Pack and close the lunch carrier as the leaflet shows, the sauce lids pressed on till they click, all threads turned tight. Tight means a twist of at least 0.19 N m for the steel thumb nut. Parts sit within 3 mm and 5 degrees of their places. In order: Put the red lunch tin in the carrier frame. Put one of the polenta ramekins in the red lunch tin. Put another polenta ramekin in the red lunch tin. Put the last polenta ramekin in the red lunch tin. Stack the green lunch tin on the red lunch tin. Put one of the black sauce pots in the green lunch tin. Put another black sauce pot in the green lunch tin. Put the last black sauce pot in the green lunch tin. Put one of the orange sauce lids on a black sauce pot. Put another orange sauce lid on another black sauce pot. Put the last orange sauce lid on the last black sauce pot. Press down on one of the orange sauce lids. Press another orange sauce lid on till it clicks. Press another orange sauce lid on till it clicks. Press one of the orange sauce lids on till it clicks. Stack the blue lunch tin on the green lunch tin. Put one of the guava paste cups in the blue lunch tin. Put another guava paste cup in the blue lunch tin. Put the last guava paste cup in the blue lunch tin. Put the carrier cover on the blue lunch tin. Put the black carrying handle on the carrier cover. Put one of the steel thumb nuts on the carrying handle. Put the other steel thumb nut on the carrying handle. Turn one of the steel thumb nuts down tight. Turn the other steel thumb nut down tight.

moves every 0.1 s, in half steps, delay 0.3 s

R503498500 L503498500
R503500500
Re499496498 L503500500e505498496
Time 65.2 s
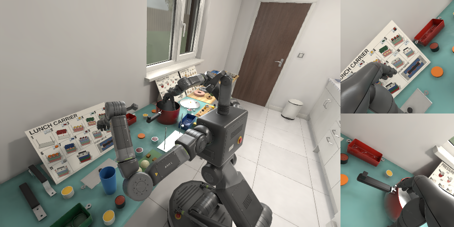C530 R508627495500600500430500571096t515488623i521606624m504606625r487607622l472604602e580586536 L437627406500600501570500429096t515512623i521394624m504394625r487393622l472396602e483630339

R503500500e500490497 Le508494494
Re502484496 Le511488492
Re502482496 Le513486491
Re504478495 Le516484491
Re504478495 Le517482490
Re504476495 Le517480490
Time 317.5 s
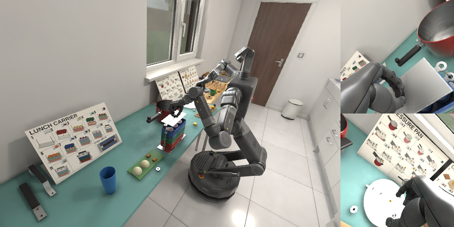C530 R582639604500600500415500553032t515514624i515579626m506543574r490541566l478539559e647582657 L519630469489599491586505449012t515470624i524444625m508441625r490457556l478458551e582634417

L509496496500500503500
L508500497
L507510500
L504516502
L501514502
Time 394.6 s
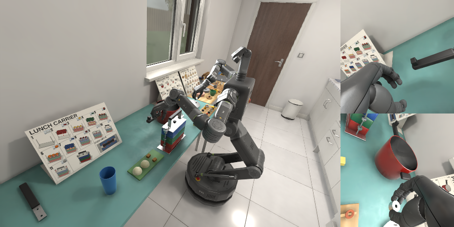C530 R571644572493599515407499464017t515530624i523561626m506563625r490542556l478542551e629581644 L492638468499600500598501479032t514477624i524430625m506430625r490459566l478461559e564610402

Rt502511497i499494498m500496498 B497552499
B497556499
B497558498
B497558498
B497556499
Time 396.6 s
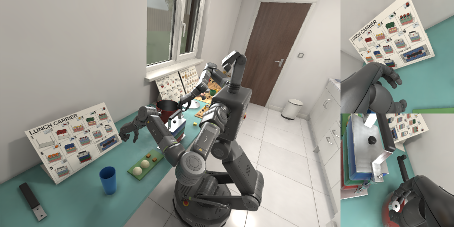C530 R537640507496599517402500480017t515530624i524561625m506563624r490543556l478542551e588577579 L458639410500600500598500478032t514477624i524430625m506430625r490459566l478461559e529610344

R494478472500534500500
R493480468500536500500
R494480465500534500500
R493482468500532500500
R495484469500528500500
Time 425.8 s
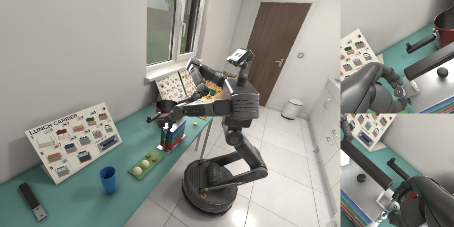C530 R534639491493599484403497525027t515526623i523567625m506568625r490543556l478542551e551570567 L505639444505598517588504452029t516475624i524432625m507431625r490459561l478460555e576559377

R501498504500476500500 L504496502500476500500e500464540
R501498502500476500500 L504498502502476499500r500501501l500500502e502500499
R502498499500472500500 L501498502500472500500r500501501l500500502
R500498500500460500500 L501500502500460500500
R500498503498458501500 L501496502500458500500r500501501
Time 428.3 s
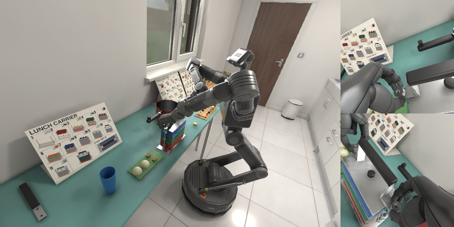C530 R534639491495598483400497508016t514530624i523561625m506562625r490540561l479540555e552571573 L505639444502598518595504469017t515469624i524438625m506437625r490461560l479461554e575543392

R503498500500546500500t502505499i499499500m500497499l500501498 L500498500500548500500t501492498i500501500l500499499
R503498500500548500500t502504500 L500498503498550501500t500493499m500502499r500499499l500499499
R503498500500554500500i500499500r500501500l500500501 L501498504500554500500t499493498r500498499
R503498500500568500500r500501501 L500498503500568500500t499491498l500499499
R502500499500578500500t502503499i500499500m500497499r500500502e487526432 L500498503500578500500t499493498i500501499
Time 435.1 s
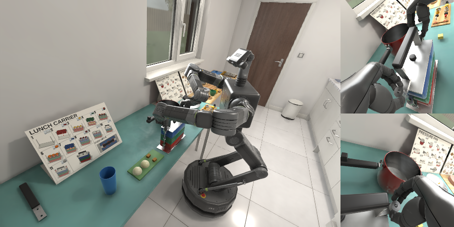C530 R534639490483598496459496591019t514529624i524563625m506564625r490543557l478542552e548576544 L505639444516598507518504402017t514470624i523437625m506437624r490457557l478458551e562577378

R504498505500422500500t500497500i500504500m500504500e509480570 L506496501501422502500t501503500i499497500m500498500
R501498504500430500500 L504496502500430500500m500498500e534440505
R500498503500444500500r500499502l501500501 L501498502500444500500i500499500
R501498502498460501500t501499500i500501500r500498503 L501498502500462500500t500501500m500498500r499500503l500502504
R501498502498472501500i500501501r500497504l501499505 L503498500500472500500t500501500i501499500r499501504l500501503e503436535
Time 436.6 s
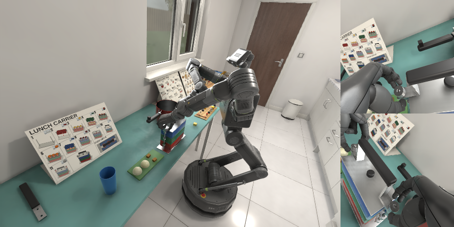C530 R534639491497599483400496497029t515524625i523569625m506569625r490541566l478540558e553573577 L505639445501598518597503478029t515475624i524431625m507430625r490460565l479461559e575546388

hold
R503498500500500500500
hold
hold
hold
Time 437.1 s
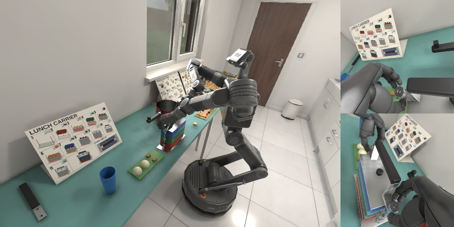C530 R533639491501598482403497476029t515524625i523569625m506569625r490541566l478540559e555575583 L505639444497598518600503500029t515475624i524431625m507430625r490460566l479461559e574550385

L502498503
hold
L502498503
R501498502
hold
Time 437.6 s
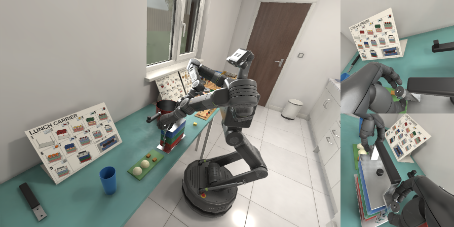C530 R534639491501598482403496476029t515524625i523569625m506569625r490541566l478540559e555575583 L505639444497598518600503500029t515475624i524431625m507430625r490460566l479461559e574550385

hold
Rt500503500i500499500m500498500 L501496504i500501500m500502500
R503498500500502500500t500506500i500496500m500495500 Lt500497500i500504500m500504500
L500498503498502501500m500504500
R503498500500504500500t501500500i500496500m500496500 L501498502498504501500i500504500m500504500
R503498500500512500500t501505499i500500499m500499500 L501498502500512500500t500498501i500503500m500503500
R503498500500522500500t502515496i499496499m500495498r500500498l501500498 L501498502500520500500t500498500
R501498502500526500500t502523493i499493498m500492496r500500497 L501498502500526500500t500501500i500499500m499500500
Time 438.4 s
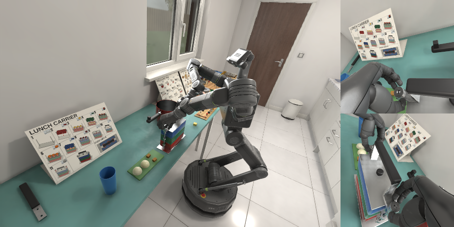C530 R534639491501598483403497477023t514527625i523565625m506565625r490541566l478540559e555574582 L505639445497598517600504499024t515473624i524434625m507434625r490460566l479461559e574550386

R501498502498526501500t503526490i499491497m500490495l501500497 L501498502500528500500t501486496i499506498m499506497r500500499l500500499
R501496502498528501500t503526490i499492497m499489495r500500497 L501498502500528500500t503473490i498513495m499513494r500500497l500500497
R500496503500528500500t504525491i499492497m499488495r500500497l501500498 L504498502502528499500t504466485i497517493m500517492e496462542
R498496501501528502500t504523492l500500498 L497496502501526502500t504469486i498516494r500500497e498496504
R498496501501530502500t503521493i499492498m500489496r500500497l500500498 L495496504500528503500t503471488m500516493r500500497l501499498e505566432
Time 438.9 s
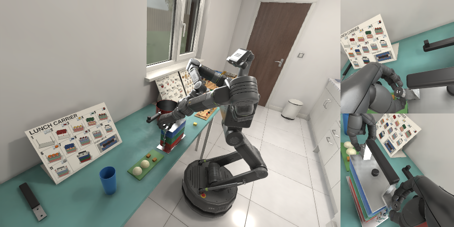C530 R534639491497598482400497497017t514531624i523562624m506563625r490540563l479540557e553573576 L505639445501598518598503478018t515470623i524437625m506437624r490460566l479461559e575545389

R500496500500538500500t503519494i499493499m500491497l500500498 L500496503498538501500t502473488i498515495m499514494l501499498
R500496500500546500500t502517495i499495499m500493497r500500497l500501498 L502496503500546500500t501476491i497512496m499512495r500500497l501499498
R501496502498550501500t502515496i499496499m500494498l500501498 L502496503500550500500t500482494i497510498m499510497r500500497l500500498
R501498502498550501500t503510497i500499499m501496498r500501498l500501498 L502496503500552500500t500488496i498507498m500507498l500500498
R501498502500560500500t503508498m501497499l500501498 L502498503500562500500t499491497i499506498m500505498r500499497l500500498
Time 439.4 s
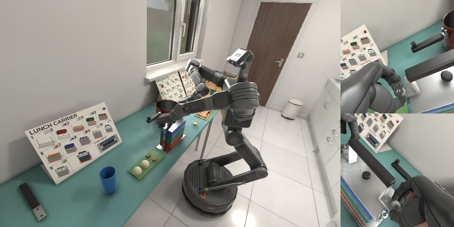C530 R534639490492599485404497527017t514531624i523562625m506563625r490540560l479540554e550572566 L504639444505598517587504451015t516468623i525438625m506437624r490460561l479460555e575561376

R503498500500576500500t502506499i500501500m500498499r499501499 L502498503500576500500t499495499i500504499m500504499l500499498
R502498499500580500500t502508498i500499500m500496499r499501499e491522427 L502498503500580500500t499496499i500503499m500503499
R502498499500570500500t502513497i499497500m499494498r499502499 L502498506501570502500t500493498i499505499m500505498r500499499l500499499
R503498500500554500500i499496499 L504498505501554502500t500492498m500506498r500498499l500499499
R503498500500530500500t503512497m500493498 L504496505500530500500t501489497i499506498m500507497
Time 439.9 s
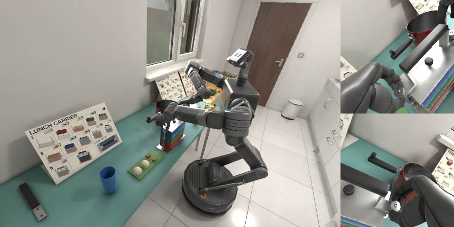C530 R534639491486598490428497569018t515530624i523563624m506564625r490541557l478541551e548573553 L504639444513598512554503416017t515469623i524437625m506436625r490460557l479459552e570575373

Rt503509497i500497499m500495498 L504496502t501486496i499507498m500508497
Rt503504499i500499500m500497499
Rm500497499r500500501l500500501 Lr499499500
Rt501503500m500498500 Lt501491498i499504499m500505499
R500498503t500501500i500499500m500499500r500499500 L501498502500498500500t500498500i500501500m500501500r500500499
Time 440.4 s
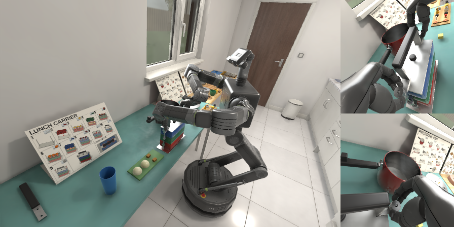C530 R534639490483598496460497591018t514531624i523563625m506564625r490543556l478542551e548577544 L504639445516598507517504402017t515470624i524438625m506438625r490458556l478458551e562577378

R499498506500486500500t499500500i500500499m500501500r500500499l500500499 L501498502500486500500t500501500i500499500m500499500r501501500
R499498506500450500500t500499500i500501500 L503498500498448501500t500501500i500499500m500499500
R499498506500420500500t500499500i500503500m500503500 L503498498498418501500t500502500i500498500m500498500
R502498506500414500500t500498500i500504501m500503500e509476570 L504496499500414500500t500502500i500498500m500498500
R502498506500424500500t499497499i500503500m500504500 L504496502500424500500t500503500i500497499m500497499
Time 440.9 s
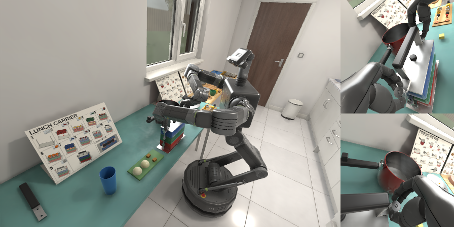C530 R534639490483598496456497590020t514529625i523563625m506565626r490542557l478542552e548576545 L504639445516598508521504402019t515471624i524437625m506437625r490457556l478458551e562577378

R501498504500432500500i500501500 L501498502500432500500t500502500e529438509
R500496503498448501500 L501496502501450502500i500499500
R501498502498464501500t500501500 L504498502500466500500i500498500m500499500r499501502l500502504
R501500502500474500500t500501500r500500501l501500501 L503500500500474500500t501501500r499501506l500501503e501432542
R501498502500476500500t501500500i500501500r500499502 L503496500500474500500i500498500l501502506
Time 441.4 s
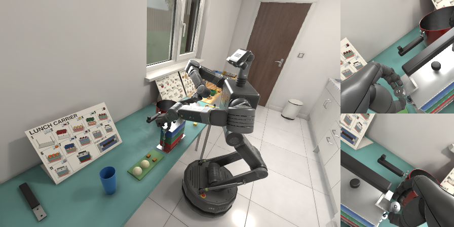C530 R533639491491599486407496537028t514525624i523567625m506569626r490543556l478542551e550572565 L504639445507598516581504442026t514474624i524433625m506432625r491458556l478458551e575564375

R501498502500476500500t500499500r500500504l501497503 L503496500500474500500m500499501r500501503l500500503e495420568
R502498503500476500500 L504496502500476500500r500500502l500500503e494430569
R502498503500476500500i500501500r500500503l501498503 L504498502499476498500r500500502l500500502e496452552
R501498502498476501500l500501504 L504498502499476498500r500499503e499490513
R500498500498474501500i500501500r500500502l500500504 L502500503500474500500r500500502
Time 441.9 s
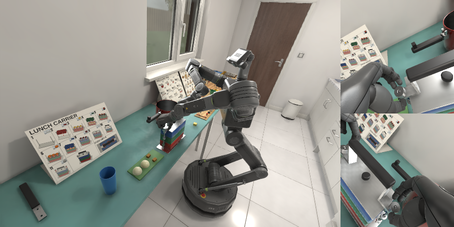C530 R533639491494599484401496513029t515525624i523568625m506570626r490542559l478540553e552573572 L504639445503598518593504463029t515475624i524431625m506431625r490459562l478460556e575545389

R500498500500464500500r500500502l500500503 L501498502501462502500r500500502l500500501
R501498502500456500500r500500502 L502496499501454502500
R502498503500470500500r500500502l501500502 L501494502500468500500
Ll501501501
Rr500499501 Lr500501501
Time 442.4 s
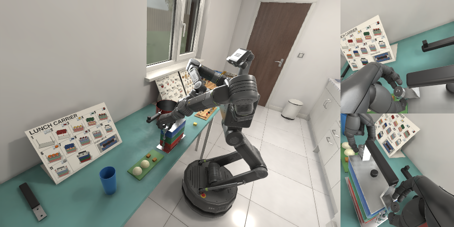C530 R533639491498598483401496489030t515524624i523569625m506570626r490542562l478539557e554574579 L505639445499598518599503485029t515475624i524431625m506431626r490459565l478460558e575549386

Rr500499501
hold
R501498502r500499501
Rt500504500i500496500m500494499r500499501 Lt500496501i500504501m500505500
R503498500r500499501 L501496504
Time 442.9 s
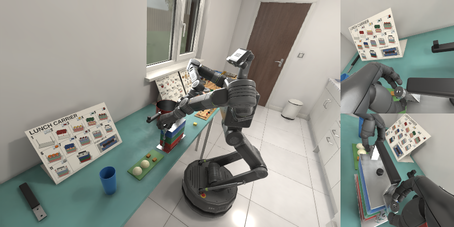C530 R533639491501598483403496476030t515524624i523569625m506570626r490541565l479539559e555575583 L504639445497598518600503499029t515475624i524431625m506431626r490460566l479461560e574550385

Rt500504500 Lt500496500i500505500m500505500
R503498500500502500500i501500500m500499500 Lt500495499i499504499m500503499
R503498500500508500500t502516496i499495499m500495498r500500498l500500499 L501500502500508500500t501487496i499507498m500507497r500500497l500500498
R503498500498518501500t504530489i498487496m500488495r500500497l500500497 L501498502500518500500l501500497
R501498502498526501500t506538482i497483493m499484492l501500497 L501498502500524500500t501487497r500500497
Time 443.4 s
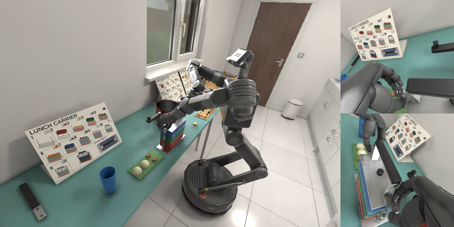C530 R534639491501598483403497477023t514527624i523565625m506564625r490540566l479539559e555575583 L504639445497598518600503499021t515472625i524435626m506435626r490460566l479461560e574550385

R500496500500528500500t504529488i499489496m499487494r500500497 L498498501500528500500t500487497i499506499m500507498r500500497l501499497
R498496501500528500500i499488496m500486494r500500497l501501497 L501498502500528500500i499506498r500500497e502470526
R498496501498528501500t504526490i499489497m501487495 L501498502500528500500t500489496i499505498m500506498r500500497l500500498e498464538
R498496501498528501500t504523491i499491497m500488495r500500497e492488466 L500498503498528501500t500492498i499503499m500504499r500500497l500500498e498478524
R500496500500530500500t503518494i499494498m499491497r500501497l500500498 L497498502500528503500t500496499i499502500m500503499l500500498
